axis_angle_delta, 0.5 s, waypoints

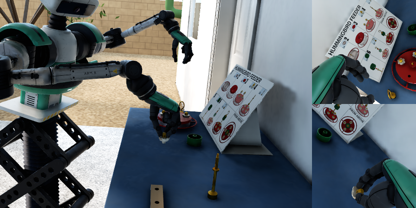R 545 -217 131, 6 5 -100, 85 52 7, 7, tips 16 34 124, 24 55 125, 7 56 126, -10 42 56, -22 42 51. L 464 383 264, 1 0 -100, -94 35 -1, 34, tips 15 -22 125, 23 -71 126, 6 -72 126, -10 -40 66, -21 -39 60. Base. Camera 729 -1071 463, -24 93 -27, 96 26 7

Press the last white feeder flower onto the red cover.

right position: -2.1 14.8 2.6; rotation: 0.00 0.05 1.00 6.9; gripper: 0.0; thumb: 0.0 0.8 -0.2; index: -0.1 -0.4 -0.1; middle: 0.0 -0.5 -0.2; ring: -0.1 0.2 -0.1; little: 0.0 0.0 0.0
left position: 0.0 0.0 0.0; gripper: 3.4; thumb: 0.0 0.0 0.0; ring: 0.0 0.0 -0.1; little: 0.0 0.0 0.0
base: 0.0 0.0 0.0
